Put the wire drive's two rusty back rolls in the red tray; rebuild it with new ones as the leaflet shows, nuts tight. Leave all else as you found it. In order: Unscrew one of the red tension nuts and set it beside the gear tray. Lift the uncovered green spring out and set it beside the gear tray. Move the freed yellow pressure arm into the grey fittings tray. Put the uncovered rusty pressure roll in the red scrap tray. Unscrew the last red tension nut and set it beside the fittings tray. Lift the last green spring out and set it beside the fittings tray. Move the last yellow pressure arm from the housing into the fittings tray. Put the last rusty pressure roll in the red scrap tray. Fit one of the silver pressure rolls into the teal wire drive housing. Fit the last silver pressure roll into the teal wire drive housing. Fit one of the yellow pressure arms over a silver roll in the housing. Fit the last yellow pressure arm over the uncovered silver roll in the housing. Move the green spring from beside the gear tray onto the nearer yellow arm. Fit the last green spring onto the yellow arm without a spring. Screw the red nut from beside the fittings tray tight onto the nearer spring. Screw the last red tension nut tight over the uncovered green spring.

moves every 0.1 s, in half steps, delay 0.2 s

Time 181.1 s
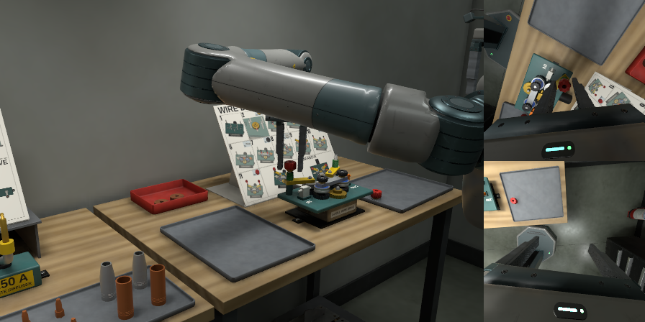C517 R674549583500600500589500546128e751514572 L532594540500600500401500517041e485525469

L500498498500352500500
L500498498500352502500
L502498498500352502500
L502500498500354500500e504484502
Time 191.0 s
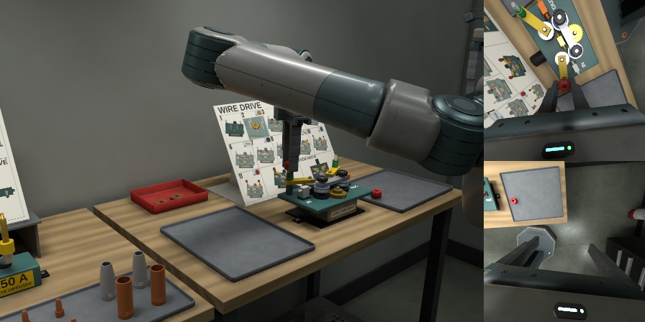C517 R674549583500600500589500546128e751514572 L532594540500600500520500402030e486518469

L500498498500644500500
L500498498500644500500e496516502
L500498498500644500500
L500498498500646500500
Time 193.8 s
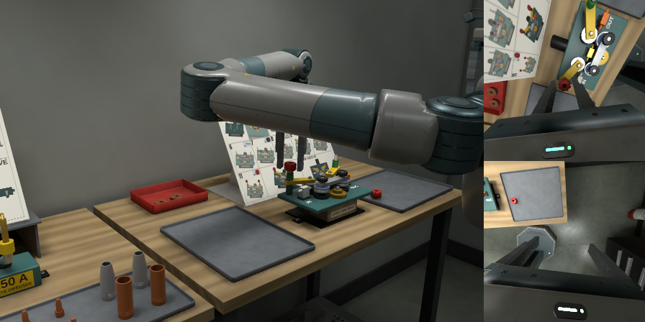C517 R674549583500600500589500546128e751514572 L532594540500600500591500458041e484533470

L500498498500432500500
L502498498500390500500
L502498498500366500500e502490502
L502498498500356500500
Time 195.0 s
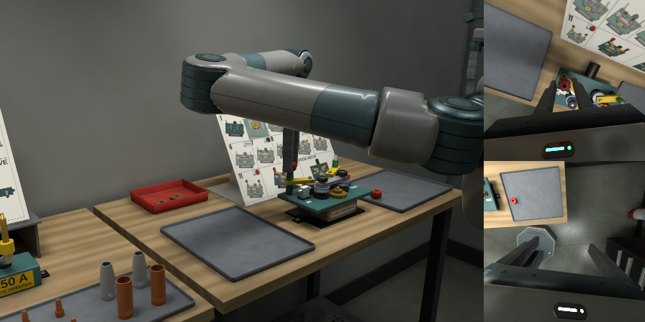C517 R674549583500600500589500546128e751514572 L532594540500600500526500596041e484530469

L502500498500354500500
L500498498500354500500
L500498498500352500500e502486500
L500498498500352500500
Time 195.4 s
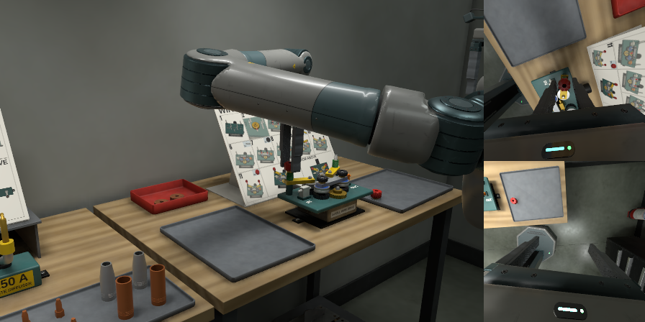C517 R674549583500600500589500546128e751514572 L532594540500600500446500584041e485527469

L500498496500352500500
L502498498500354500500e504484502
L500498498500354502500
L500498498500354502500
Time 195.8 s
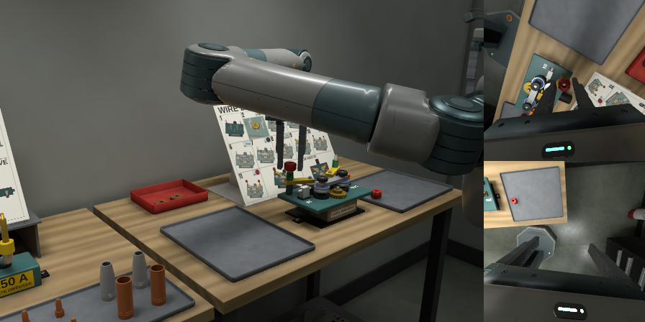C517 R674549583500600500589500546128e751514572 L532594540500600499401500516041e485525469

L500498498500354502500
L500498498500352500500e504482500
L500498498500352500500
L500498498500352500500
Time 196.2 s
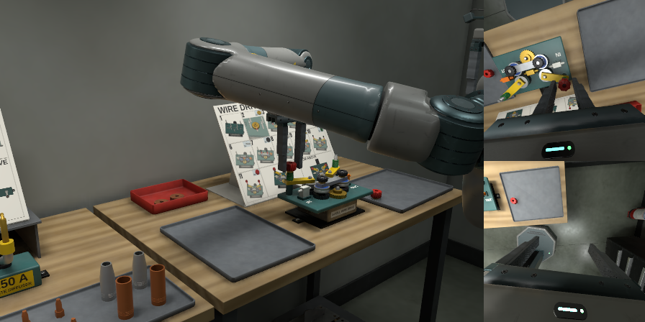C517 R674549583500600500589500546128e751514572 L532594540500600500421500438041e485522469

L502498498500354500500
L500498498500354500500e506482502
L500500496500354500500
L500498498500378500500
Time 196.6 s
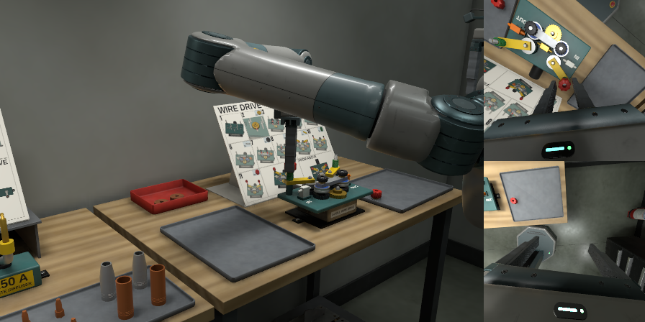C517 R674549583500600500589500546128e751514572 L532594540500600500493500400041e486520468

L500498498500422500500
L500498498
hold
hold
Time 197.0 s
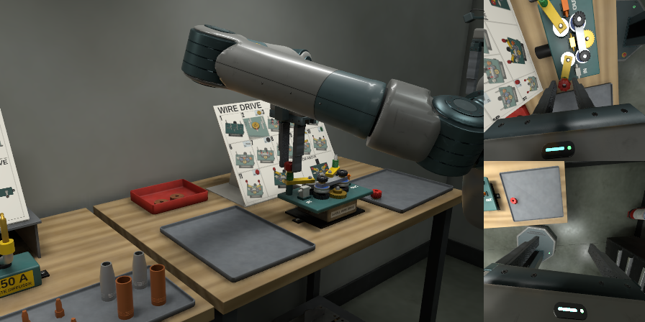C517 R674549583500600500589500546128e751514572 L532594540500600500560500420041e487517468

hold
L500498498500500500460
hold
hold
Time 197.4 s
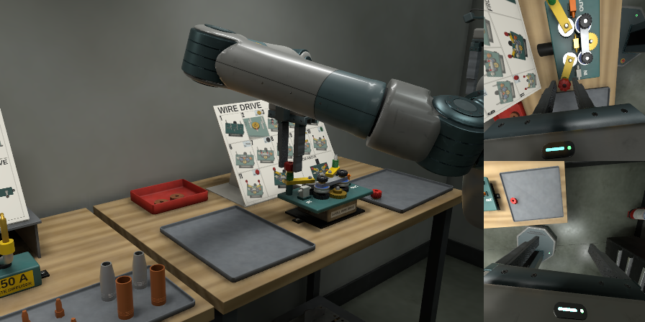C517 R674549583500600500589500546128e751514572 L532594540500600500564500423041e487517468

hold
L500498498500508500500
L500498498500546500500
L500498498500590500500e498508504
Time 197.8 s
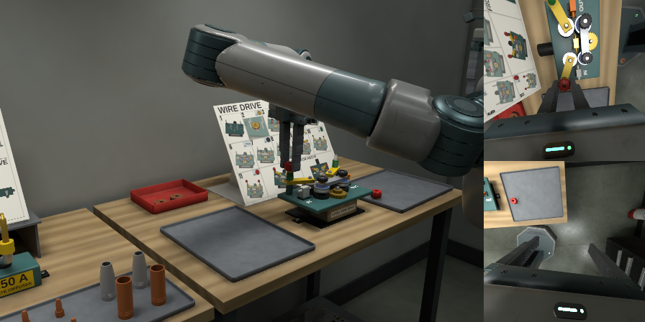C517 R674549583500600500589500546128e751514572 L532594540500600500564500423030e487517468

L500498498500622500500
L500498498500638500500
L500498498500642500500
L500498498502644500500e498516504
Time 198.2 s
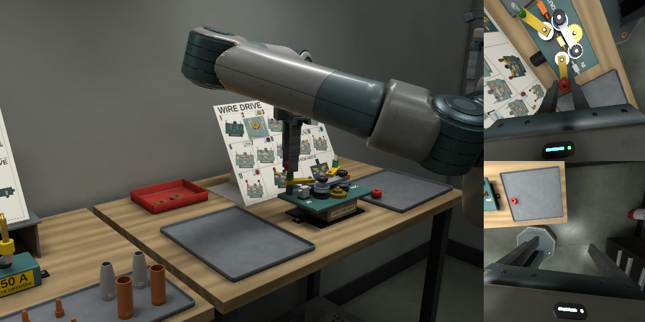C517 R674549583500600500589500546128e751514572 L532594540500600500520500402030e486518468

L500498498502644500500
L500498498502646500500
L500498498502646500500
L500498498502646500500e498516504
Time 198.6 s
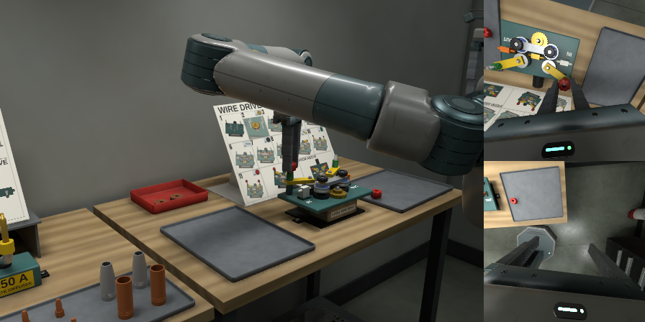C517 R674549583500600500589500546128e751514572 L532594540500600500442500418030e486521469

L500498498502644500500
L500498498500644498500
L500498498500644498500e498516504
L500498498500646498500
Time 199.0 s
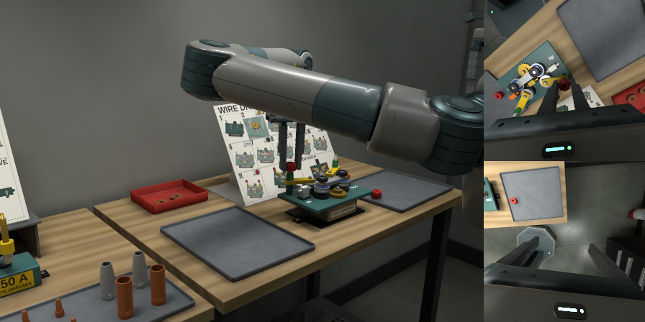C517 R674549583500600500589500546128e751514572 L532594540500600500401500487030e485524469

L500498496500646498500
L500498496500646498500e498514502
L500498496500644498500
L500498496500644498500
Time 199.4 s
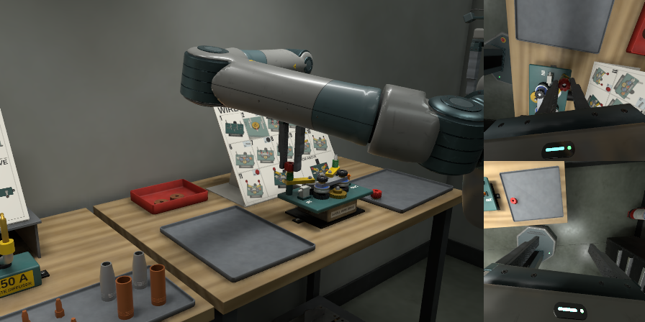C517 R674549583500600500589500546128e751514572 L532594540499600500423500564030e485526469

L500498498500646498500
L500498498500646500500e500514506
L500496498500646500500
L500496498500644500500
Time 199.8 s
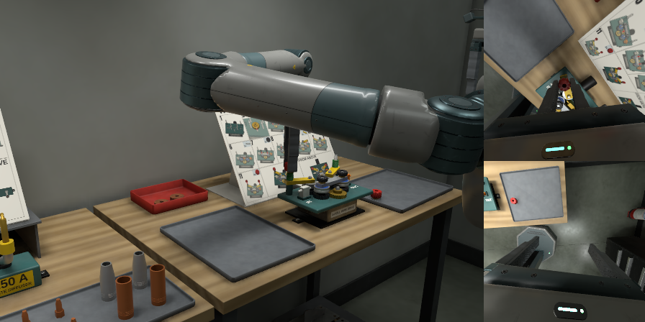C517 R674549583500600500589500546128e751514572 L532594540500600500495500600030e484529469

L500496498500644500500e500508504
L500496498500646500500
L500496498500646500500
L500496498500638500500
